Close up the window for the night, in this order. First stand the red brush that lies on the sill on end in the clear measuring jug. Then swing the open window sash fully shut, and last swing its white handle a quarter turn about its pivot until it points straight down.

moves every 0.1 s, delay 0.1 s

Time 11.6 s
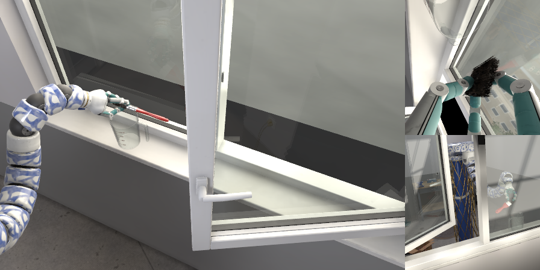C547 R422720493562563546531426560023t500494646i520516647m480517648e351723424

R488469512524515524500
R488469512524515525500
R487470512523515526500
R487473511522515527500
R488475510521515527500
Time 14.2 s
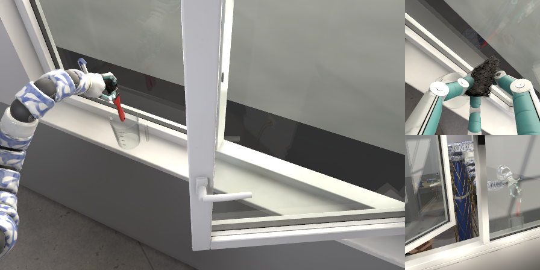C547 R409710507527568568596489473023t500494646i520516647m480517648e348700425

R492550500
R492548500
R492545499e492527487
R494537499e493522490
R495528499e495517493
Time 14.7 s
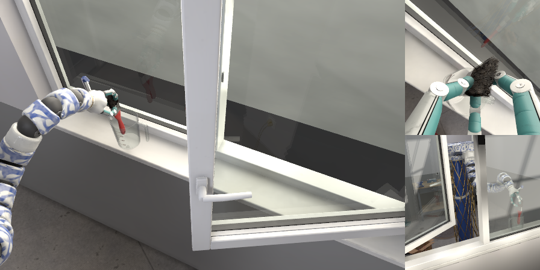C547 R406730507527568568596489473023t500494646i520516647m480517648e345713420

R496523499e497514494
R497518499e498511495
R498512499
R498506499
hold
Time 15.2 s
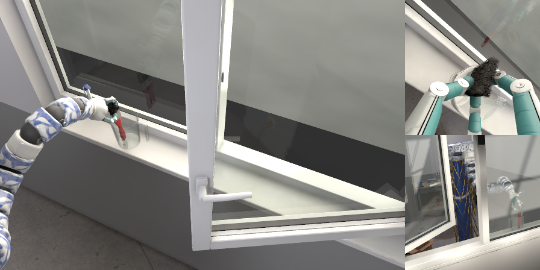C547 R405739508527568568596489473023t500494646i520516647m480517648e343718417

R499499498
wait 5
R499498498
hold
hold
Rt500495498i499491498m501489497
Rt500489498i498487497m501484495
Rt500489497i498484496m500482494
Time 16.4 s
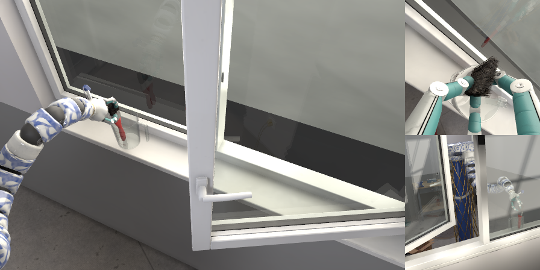C547 R405740508527568568596489473024t500492647i520515647m479516648e343719417

Rt500489496i497486496m502485494
Rt500489495i498493497m504493496
Rt500486496i498502500m506503500
Rt500479500i499513503m506515504
Rt500483504i501511503m501514505
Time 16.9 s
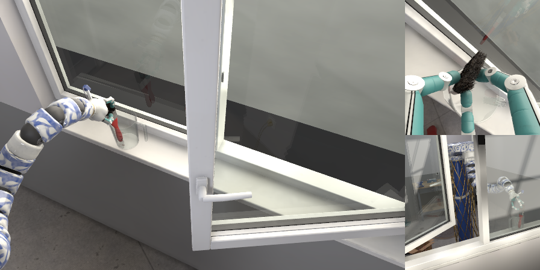C547 R405740508527568568596489473029t500469642i518501644m482501642e343719417

Rt500493505i502506502m497506503
Rt500501503
Rt500503501m497498500
Rt500502500
hold
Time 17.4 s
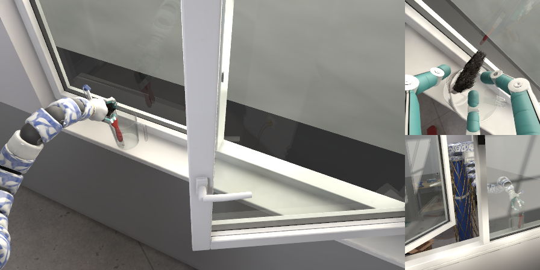C547 R405740508527568568596489473044t500455646i519512647m481512647e343719417

hold
R497493492t500508500i512506500m488506500
R495487486
R491477477
R488470472t500502500
R486461470
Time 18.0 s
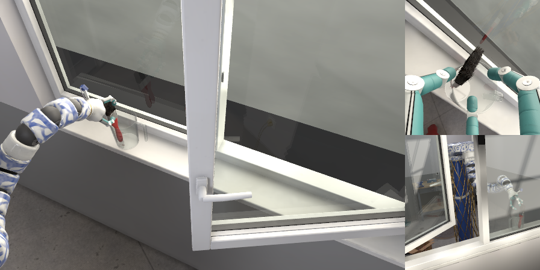C547 R404736503527568568596489473054t500464646i530517647m469517647e340717416

R487456471
R489457477e487474503
R492464481e487472504
R494476488e492478502
Re496487502
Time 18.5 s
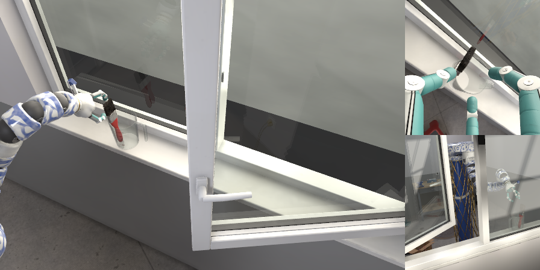C547 R400721494527568568596489473056t500464646i531518647m469518647e333708416

hold
hold
hold
R503497497501500497500t500506500i494497500m506497500
R509494496503500494500t500512500i489494500m512494500
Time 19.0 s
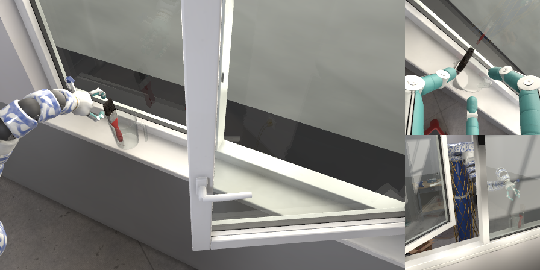C547 R399718493527568568596489473056t500464646i531518647m469518647e332705416

R521490493506499487500t500512500i489494500m512494500
R533486491509498481500t500512500i489494499m512493499
R544484487511497474500t500512500i490494499m510494499
R551484485513497470500t500508497i489493495m511493495
R554487482513496467500t500504500i497498500m504498500
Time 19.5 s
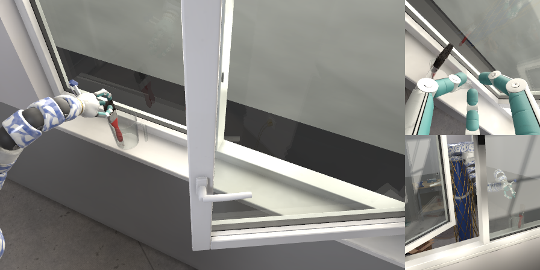C547 R409714491537557574593475473022t500481647i517510646m484509647e334710413

R555489478514496466500t500508497i491495496m509495496
R555489473514496466500t500519490i479488486m521488485
R553490468513496467500t500502499i497499499m503498499
R549489462512495469500t500494503i506504504m494504504e549557459
R545487457511495470500t500496503i503502503m497502503
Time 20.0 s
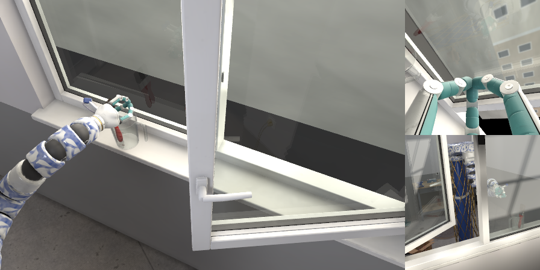C547 R433708482550519584573438470000t500491644i507504643m493503643e346731402

R541486453509494472500t500503499i496498498m504498498
R538484450508494473500t500498501i502501501m497502501
R534483447506494475500i503502502m496502502
R531481444505494476500
R527478442503494477500
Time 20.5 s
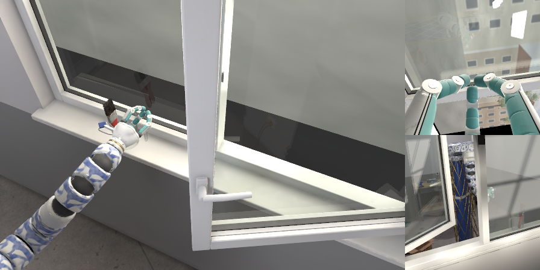C547 R449702466546493589551420467008t500487646i510506645m490506645e370751383

R524477441502494478500
R521477440501494479500e557511445
R519476439500494480500
R518475438499495481500
R516474437498495481500
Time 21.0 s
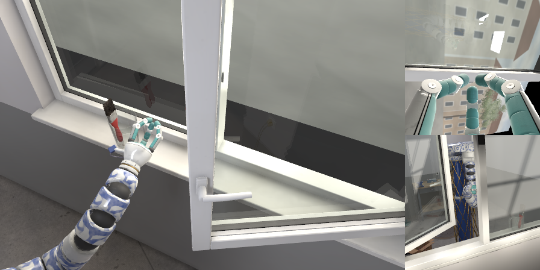C547 R459693443534478591527409468011t500486646i512507646m488507647e394758361

R514472436497496481500e546492449
R512471435497497481500e547490442
R510471435496498482500e543487444
R509471434495499483500e541485443
R509470432494500483500e538481446
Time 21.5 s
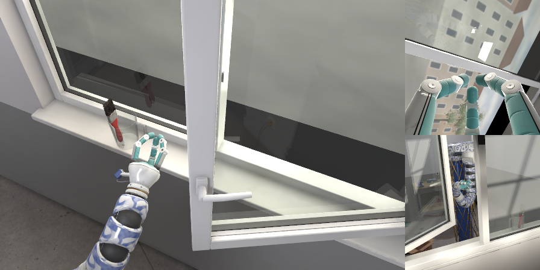C547 R466682415523474594502404473011t500486646i512507646m488507647e412755340

R508469430493502483500e537477446
R509467428492503484500e536472447
R511465428491505484500e536468446
R514466430490508486500e533465443
R518467432489510487500
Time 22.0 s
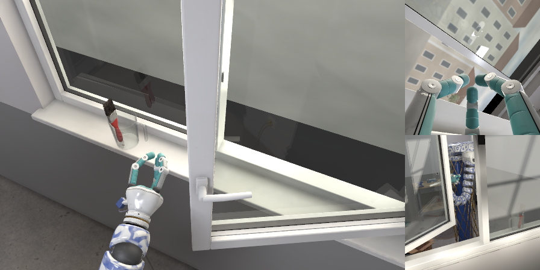C547 R470669387522479595479404484011t500486646i512507646m488507647e427746318

R523468437488513488500
R531470442487515489500
R540475452486518491500
R547483461486519492500
R550492473488519494500
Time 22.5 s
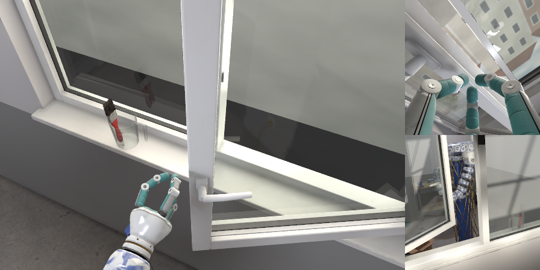C547 R483658363537492592463407507011t500486646i512507646m488507647e439729294

R548500483490517495500
R538504491493513496500
R526504497495509497500
R514503500
R505502501
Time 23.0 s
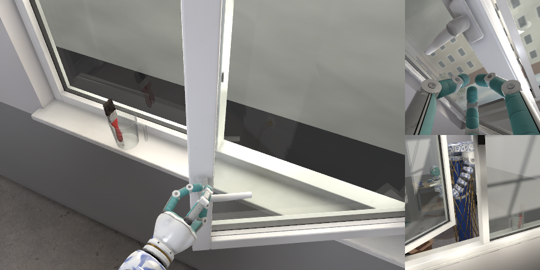C547 R500658357554500584461412525011t500486646i512507646m488507647e443721284

hold
hold
hold
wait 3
R497500502
R497500503
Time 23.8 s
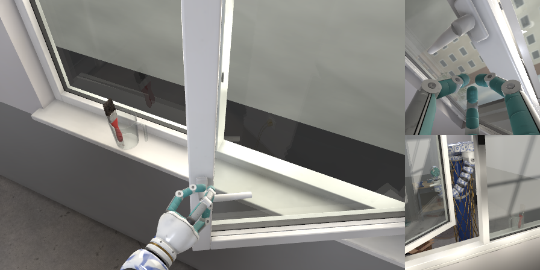C547 R501659357555500584461412526011t500486646i512507646m488507647e443721285

hold
R498500502
hold
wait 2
R497499506e501498500
R497499512
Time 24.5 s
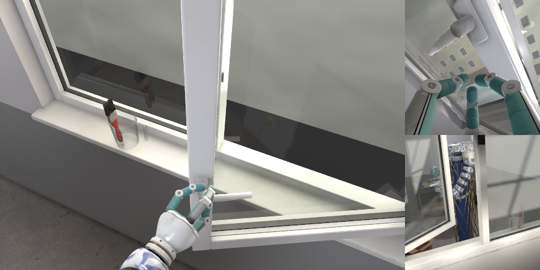C547 R501659358555500584461412526011t500486646i512507646m488507647e443721285

R496499522
R496498530
R495498534
R494498533
R494499533500501500500
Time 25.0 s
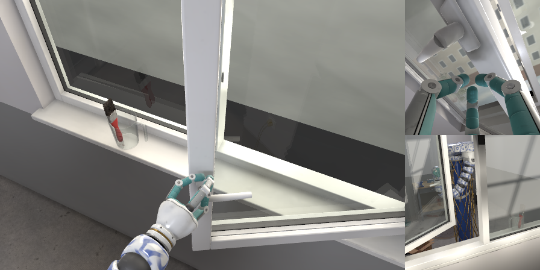C547 R501659366555500584461412526011t500486646i512507646m488507647e444720290

R494499536
R495499544500501500500
R496499553500502500500i505503502
R496499560500503500500
R497499564500503500500i505504502
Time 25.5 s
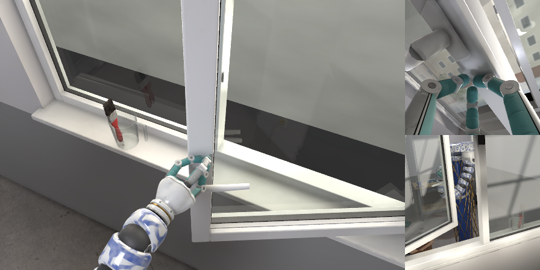C547 R499659379556500583461412526009t500486646i509504645m488507647e445719300

R498499565500503500500i505503502
R499499565i505503502
R501499565500502500500i504502502
R503499565500503500500
R505499564i501500501
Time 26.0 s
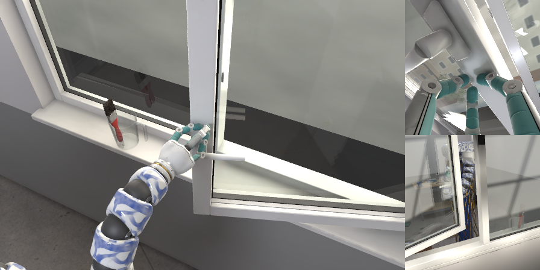C547 R500659407559500581462412528013t500486646i514508647m488507647e447717320

R507499564500503500500
R508499564500503500500i499500500
R509499564500503500500
R512500563500503500500i499500500
R514500562500503500500
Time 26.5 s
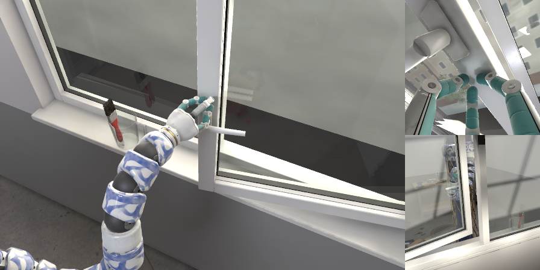C547 R503659433562500579463412529012t500486646i513507647m488507647e448714343

R515500559500503499500
R515500556500503500500
R514500549500503500500
R513499542i500500499
R512500534500502500500
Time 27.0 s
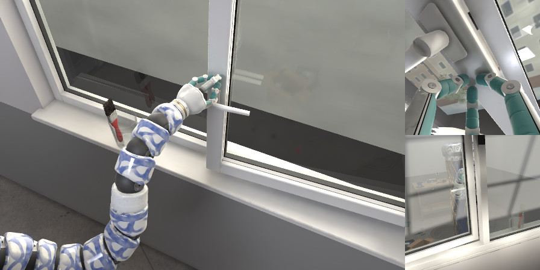C547 R509659457564500577464412530012t500486646i512507647m488507647e448711365

R510501528500502500500
R510501522
R507499518
R506498515500501500500
R505499512
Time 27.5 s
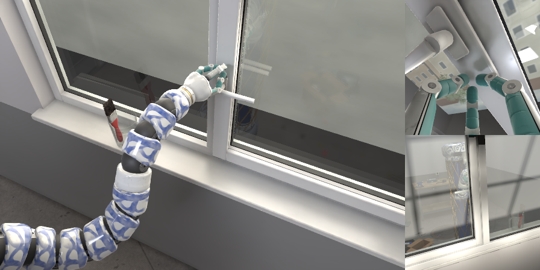C547 R514659469566500575464412531012t500486646i512507646m488507647e446709377

R504500509
R502500505i501500501
R501500503
Ri503502503
hold
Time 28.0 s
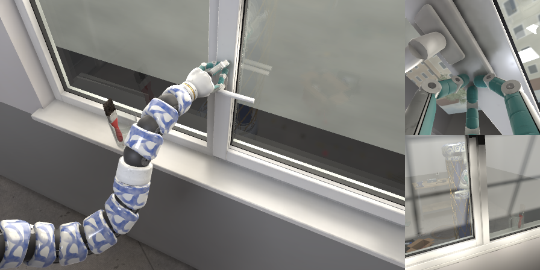C547 R515659473566500575465412531010t500486646i509505644m488507647e446708381

Ri505503504
Ri506504504
Ri507504504
R501500499i508505505
R501500495i509505505
R505501488i509506505
R513502480i509506504
R525502473500499500500
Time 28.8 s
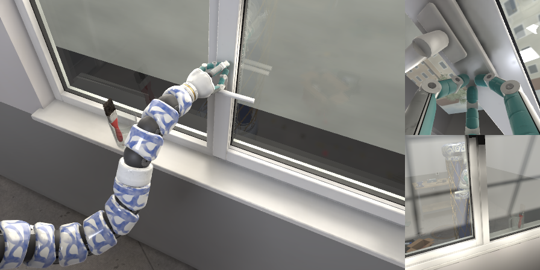C547 R516659472566500575465412531012t500486646i512507647m488507647e446708380

R539503468500498500500i503502501
R547505467500496500500i496498498
R551509468500496500500i495496497
R549514473501496500500i495497497
R543519479501497500500i497498499
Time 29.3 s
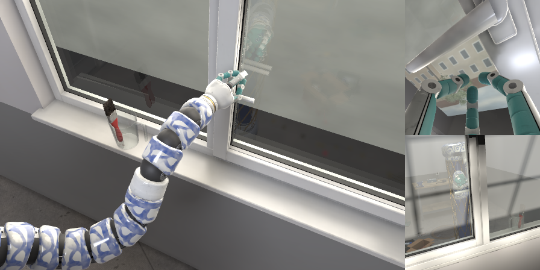C547 R531662461563501577464412530014t500486646i515509648m488507647e455708370

R537524484500497500500
R530527488500498500500
R521526492502498502500
R513526495504499506500
R505524499506500510500
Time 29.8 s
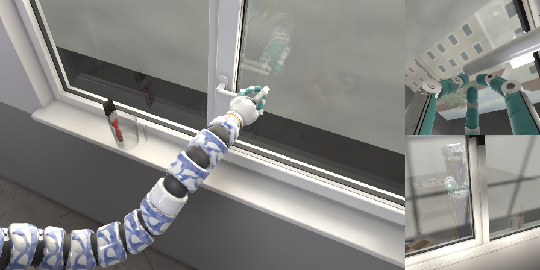C547 R546671455560500580463411528012t500486647i512507647m488507647e461711366

R501523501508500513500
R499525502509500516500
R498531504511500518500i502497500
R497535505511500520500i503492500
R495539506512501521500i505485500
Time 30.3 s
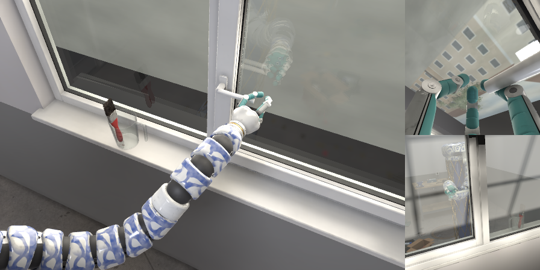C547 R547679455559502580477404519016t500486647i507518647m488507647e461716366

R492541507512501521500i507477500
R489542508512501521500i507473500
R486541509511501520500i507470499
R482540509511500520500i507468499
R479538510511500520500i506466498
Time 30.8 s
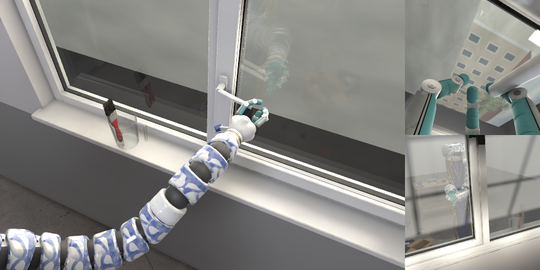C547 R545691456559506581512401499021t500486646i507527646m488507647e458722365

R476536511512500520500i505466497
R473533512512500520500i504466495
R471530513512500519500i504467494
R469529514512500519500i504468494
R468527515513500519500i505470494
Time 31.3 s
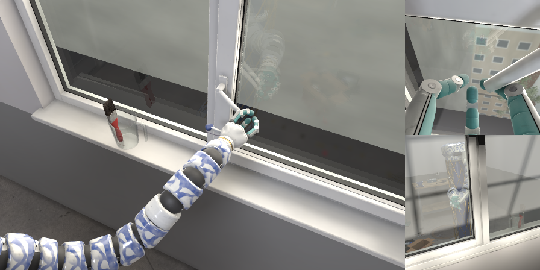C547 R539702458557510582539409484015t500486646i509516647m488507647e453729365

R466525516513500519500i506471494
R464521517514500519500i506471494
R463518518514499519500i506470493
R462514519514499519500i507470493
R462512519514499518500
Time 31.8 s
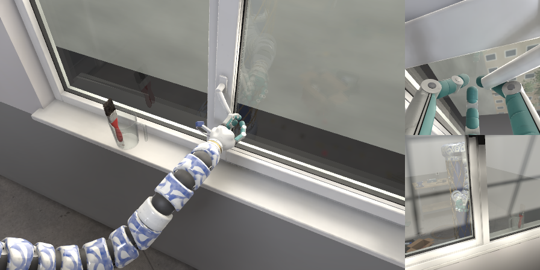C547 R529711463554511584566433467012t500486646i511509646m488507647e446736367

R463509518513500517500i507472493
R465507516511500515500
R468504515509500512500i508474493
R472502513507500509500
R477500510505500506500i506476494
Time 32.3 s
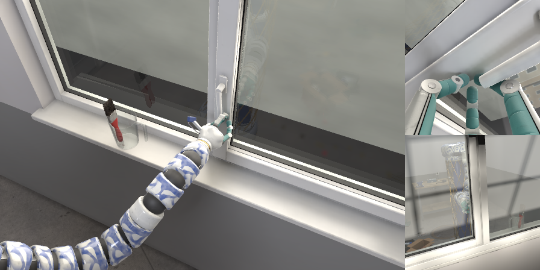C547 R520714468550511586580457458011t500486646i512504646m488507647e439741371

R481499508503501503500
Ri505476494
hold
hold
hold
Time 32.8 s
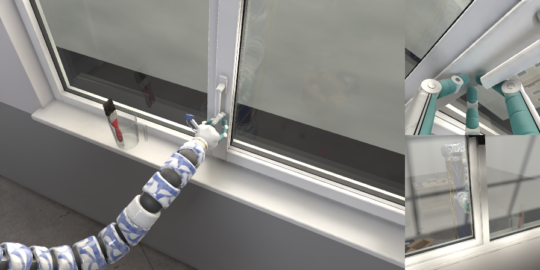C547 R516714470549511586584469456012t500486646i513507647m488507647e437742373

hold
R490498502t500488500i516480494m489506500
R493498498t500476500i529488494m479512500
R497498490t500472500i539494494m475515500
R498495480i540496494
R493496469500501495500i535496494
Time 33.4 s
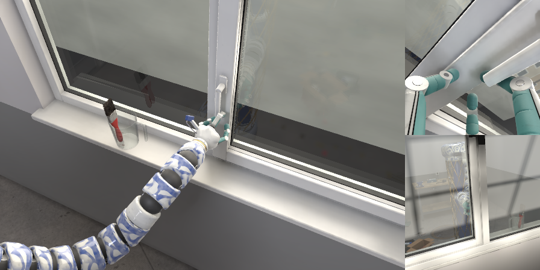C547 R516715469549511587585469456049t500464647i526510645m471516647e437743372

R485498460i525495495
R477500452501500496500i516495496
R470500448502500496500i508494498
R467499446503500496500i491504504
R465501448503500497500i482509506
